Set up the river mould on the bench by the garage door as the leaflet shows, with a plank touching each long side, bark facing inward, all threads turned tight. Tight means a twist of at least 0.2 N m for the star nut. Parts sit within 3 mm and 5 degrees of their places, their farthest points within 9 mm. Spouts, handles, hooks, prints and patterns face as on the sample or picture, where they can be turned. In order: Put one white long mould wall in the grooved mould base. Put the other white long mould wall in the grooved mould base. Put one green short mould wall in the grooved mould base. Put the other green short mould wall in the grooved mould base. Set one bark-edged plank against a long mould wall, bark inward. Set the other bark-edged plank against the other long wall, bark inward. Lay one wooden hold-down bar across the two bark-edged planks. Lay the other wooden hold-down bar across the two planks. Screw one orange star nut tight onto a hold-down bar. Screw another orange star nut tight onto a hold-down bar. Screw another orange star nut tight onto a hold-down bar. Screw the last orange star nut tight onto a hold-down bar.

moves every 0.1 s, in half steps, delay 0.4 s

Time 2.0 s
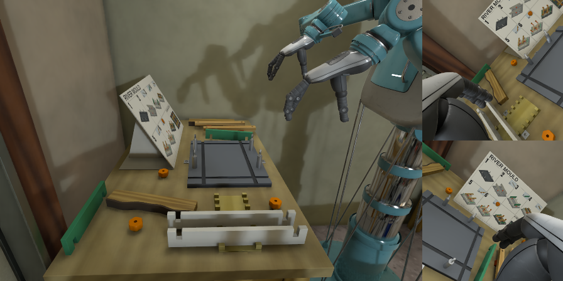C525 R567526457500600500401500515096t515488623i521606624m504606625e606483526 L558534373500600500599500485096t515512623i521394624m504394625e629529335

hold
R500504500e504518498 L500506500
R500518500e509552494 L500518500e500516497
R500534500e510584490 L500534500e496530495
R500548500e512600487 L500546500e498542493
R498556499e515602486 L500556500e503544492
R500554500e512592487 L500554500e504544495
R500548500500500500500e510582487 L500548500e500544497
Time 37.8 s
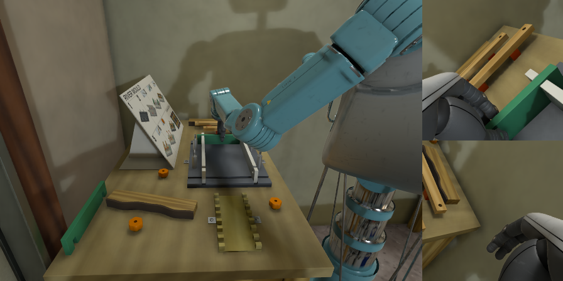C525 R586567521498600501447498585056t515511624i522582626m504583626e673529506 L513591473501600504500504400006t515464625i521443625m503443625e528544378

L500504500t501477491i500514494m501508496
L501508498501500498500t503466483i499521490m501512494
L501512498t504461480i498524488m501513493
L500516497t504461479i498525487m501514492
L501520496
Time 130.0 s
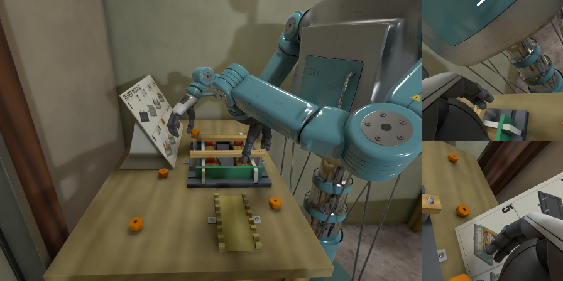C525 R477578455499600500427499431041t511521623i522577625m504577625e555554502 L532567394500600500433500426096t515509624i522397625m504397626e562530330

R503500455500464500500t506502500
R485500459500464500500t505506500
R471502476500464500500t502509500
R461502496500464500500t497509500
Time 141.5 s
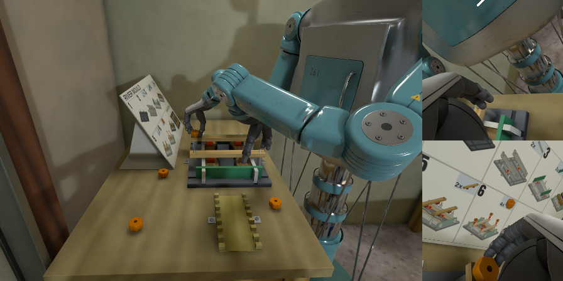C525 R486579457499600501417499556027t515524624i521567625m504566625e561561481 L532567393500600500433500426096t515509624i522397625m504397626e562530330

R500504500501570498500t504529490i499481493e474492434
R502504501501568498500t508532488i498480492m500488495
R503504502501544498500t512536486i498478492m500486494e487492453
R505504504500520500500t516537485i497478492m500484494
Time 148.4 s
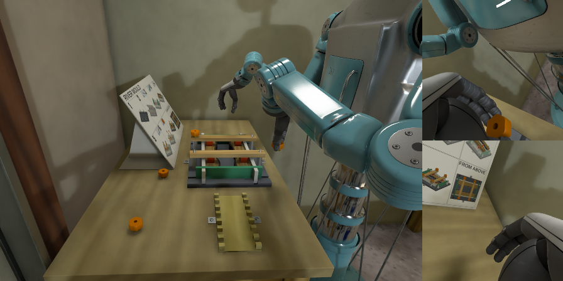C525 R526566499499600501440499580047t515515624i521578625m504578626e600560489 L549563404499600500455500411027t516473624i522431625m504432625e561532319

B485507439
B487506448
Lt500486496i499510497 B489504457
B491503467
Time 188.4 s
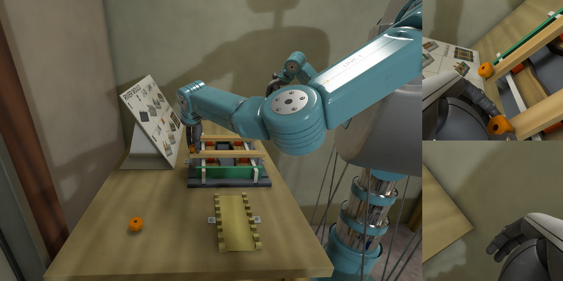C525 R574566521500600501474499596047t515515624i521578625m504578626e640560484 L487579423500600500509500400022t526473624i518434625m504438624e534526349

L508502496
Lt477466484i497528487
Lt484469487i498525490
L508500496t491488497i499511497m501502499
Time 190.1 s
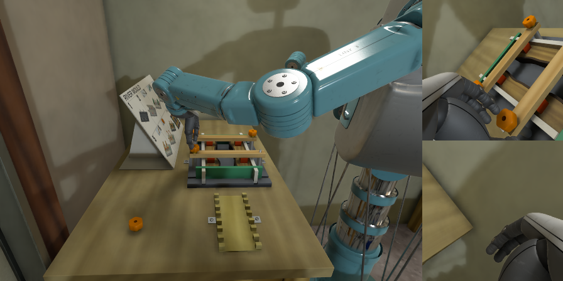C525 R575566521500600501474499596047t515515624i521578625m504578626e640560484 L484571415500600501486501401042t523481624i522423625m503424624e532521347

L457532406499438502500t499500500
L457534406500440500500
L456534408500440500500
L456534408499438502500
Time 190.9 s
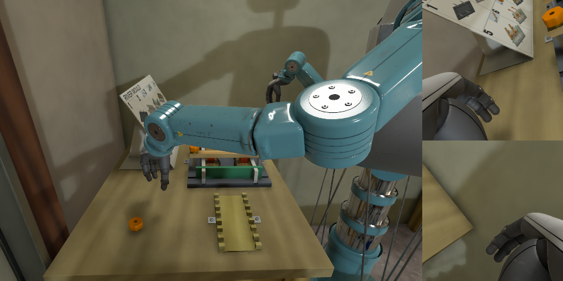C525 R575566521500600501474499596047t515515624i521578625m504578626e640560484 L464583374500600500572500431044t516482624i521424625m504424625e542521323

L491508481499488502500
hold
hold
hold
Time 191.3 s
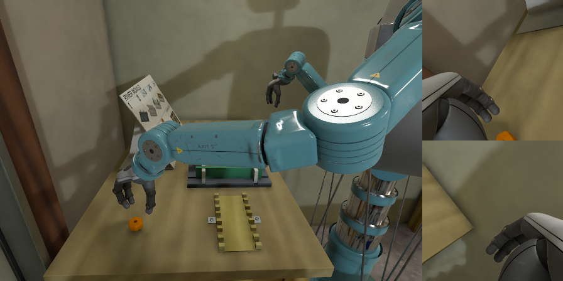C525 R575566521500600501474499596047t515515624i521578625m504578626e640560484 L457588359500600501591500459044t516482624i521424625m504424625e543522322

hold
L500508500
L500518500498502499500
L500530500
L499534502t500498500i500503500m500502500
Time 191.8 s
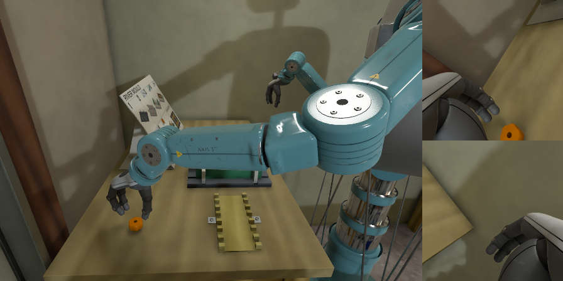C525 R575566521500600501474499596047t515515624i521578625m504578626e640560484 L456589358500600500592501462044t516482624i521424625m504424625e543522322

L500532500t500495500i500505500m500505500
L500522500
L498512499i500505500m500505500
L500504500t499497500i500505500m500505500
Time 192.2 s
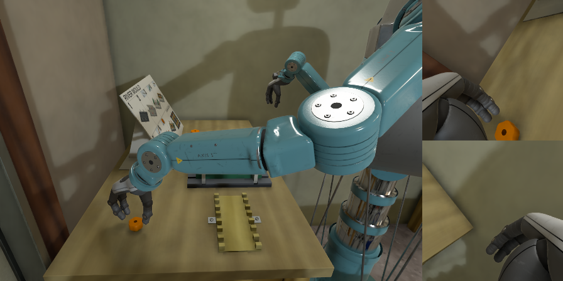C525 R575566521500600501474499596047t515515624i521578625m504578626e640560484 L456594358500600500592500461043t516482624i521424625m504424625e543524325

Lt499497500i500505500m500505500
Lt500496500i500505500m500505500
Lt500501500i500499500m500505500
Lt500497500i500502500m499500500
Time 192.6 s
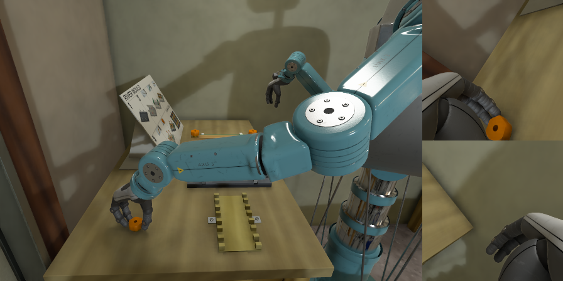C525 R575566521500600501474499596047t515515624i521578625m504578626e640560484 L456598358500600500592500461032t515478624i521431625m504431625e543526327

Lt501491498i499506498m500501499
Lt501487497i499508498m500502499
Lt501490498i500506499
Lt500490498i500507498m500503499
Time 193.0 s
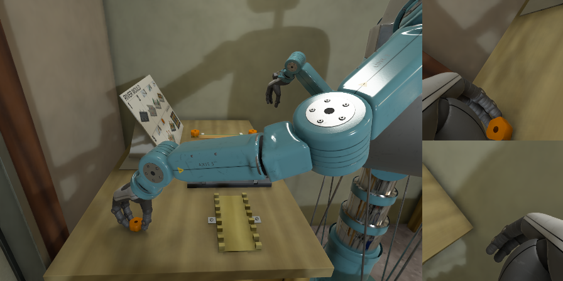C525 R575566521500600501474499596047t515515624i521578625m504578626e640560484 L456598358500600500592500461030t515478625i521432626m504434626e543526327

L500492500t500490498
L500484500i499508498
L500470500t501489497
L500462500
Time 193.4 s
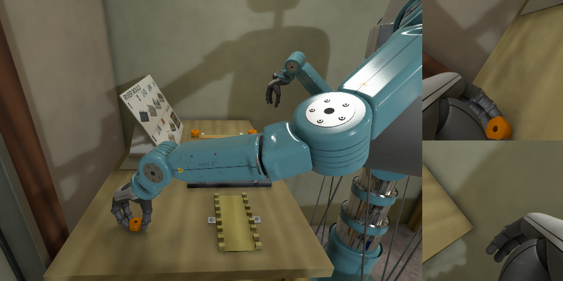C525 R575566521500600501474499596047t515515624i521578625m504578626e640560484 L456598358500600500592500461028t515476624i521433626m504434625e543526327

L498464499
L500476500t501488498m500504499
L500488500i500509498
hold
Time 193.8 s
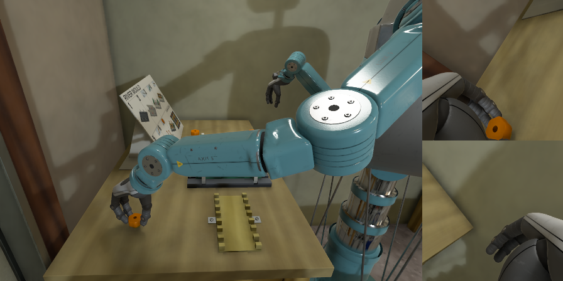C525 R575566521500600501474499596047t515515624i521578625m504578626e640560484 L456592358500600500592500461027t515475624i521433625m504434625e543523324

Lm501504498
Lt501487497
hold
L506498505500504500500t501486496i499509497
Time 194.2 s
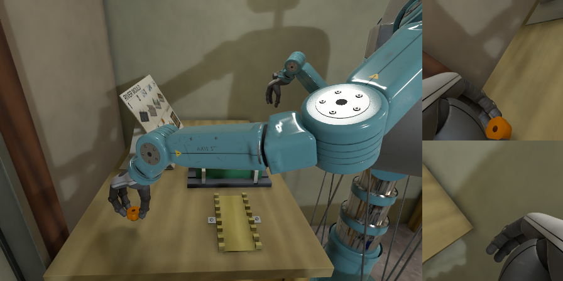C525 R575566521500600501474499596047t515515624i521578625m504578626e640560484 L456589358500600500592500461027t515475624i521433625m504434625e543522323

L516496515500508500500
L533494527501512498500i499510497
L549490538501518498500e514486471
L565486550500524500500e516480465
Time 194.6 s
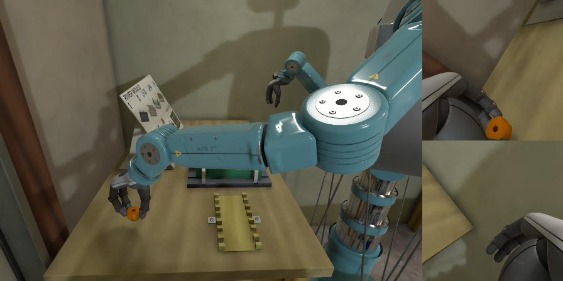C525 R575566521500600501474499596047t515515624i521578625m504578626e640560484 L457589358500600500592500460027t515475624i522433625m504434625e543522322

L576482559500528500500
L584482565500530500500
L584482567501532498500
L584482567501532498500
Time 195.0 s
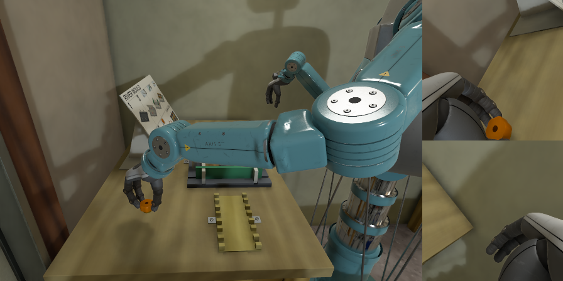C525 R575566521500600501474499596047t515515624i521578625m504578626e640560484 L466587366500600500586500449027t515475624i521433625m504434625e546520317

L584482567501532498500
L584482567500532500500
L584482567498532499500
L584482567500532497500
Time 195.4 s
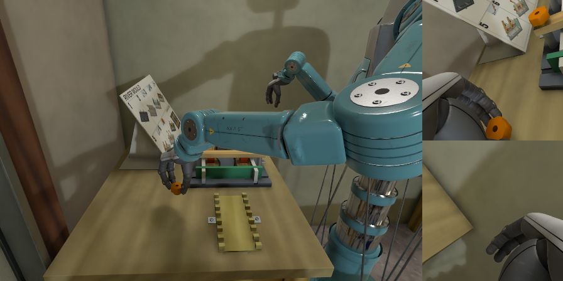C525 R575566521500600501474499596047t515515624i521578625m504578626e640560484 L484583379500600500572500431027t515475624i521433625m504434625e549517312

L584482567501532498500
L584482567501530498500
L584482567500530500500
L584482567500532500500
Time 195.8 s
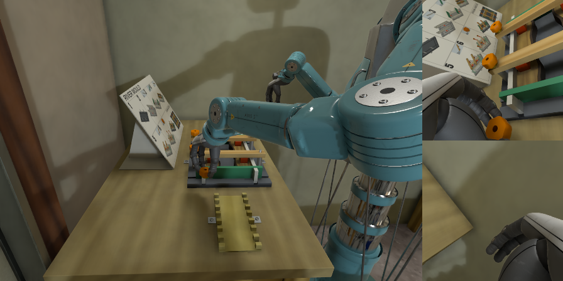C525 R575566521500600501474499596047t515515624i521578625m504578626e640560484 L502579393500600499554499416027t515475624i521433625m504434625e549517312

L584482567501532498500
L584482567501532498500
L583482566500532500500
L575488560500528500500
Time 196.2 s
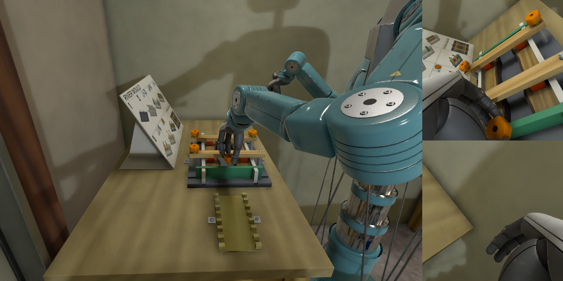C525 R575566521500600501474499596047t515515624i521578625m504578626e640560484 L520575407499600499534499406027t515475624i521433625m504434625e548522316

L563498549500524500500
L544508535501516498500
L526518519501508498500
L511518508500504500500
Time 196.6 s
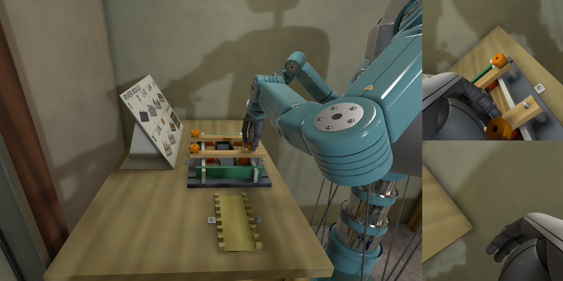C525 R575566521500600501474499596047t515515624i521578625m504578626e640560484 L537572421499600499513499401027t515475624i521433625m504434625e545528326

L503510502500502500500
hold
hold
hold
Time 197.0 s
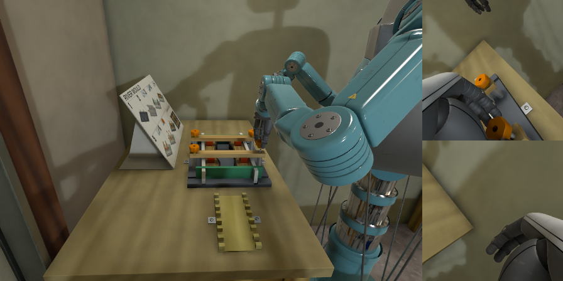C525 R575566521500600501474499596047t515515624i521578625m504578626e640560484 L543575426499600499504499400027t515475624i521433625m504434625e546532330

L498502499
L500504497501498498500
L500506497
L498508499
L499508502
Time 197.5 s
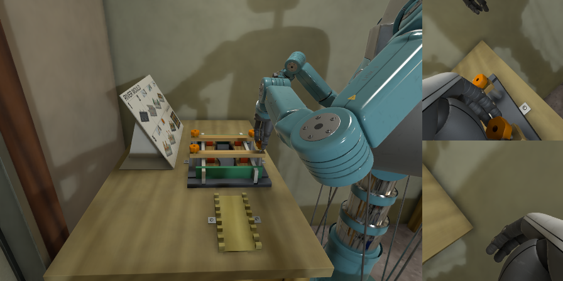C525 R575566521500600501474499596047t515515624i521578625m504578626e640560484 L543575426499600499504499400027t515475624i521433625m504434625e546532330

L500510500500508500500
L500510500499544502500
L498504499499584502500
L498502499500606500500
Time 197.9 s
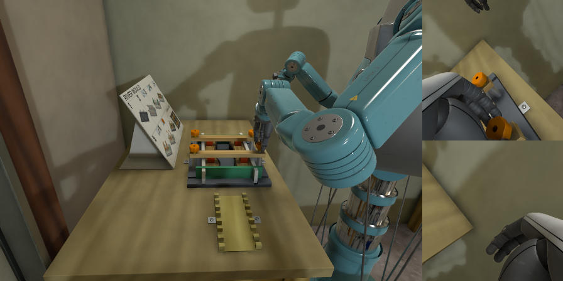C525 R575566521500600501474499596047t515515624i521578625m504578626e640560484 L543576426500600500505500400027t515475624i521433625m504434625e546533330

L498500499500608497500
L498500499501574498500
L500500500500532500500t499486497m500505499
hold
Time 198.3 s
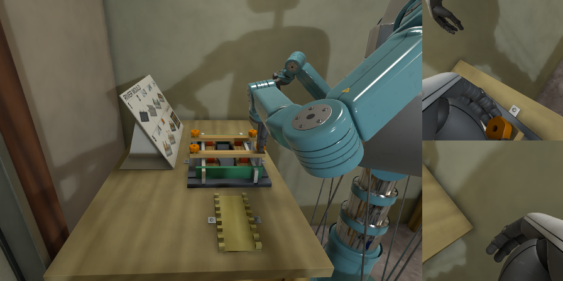C525 R575566521500600501474499596047t515515624i521578625m504578626e640560484 L543578426499600500457499410027t515475624i521433625m504434625e540529335

L500500500500502500500
hold
hold
L497500500t500492498i500505499m500502499
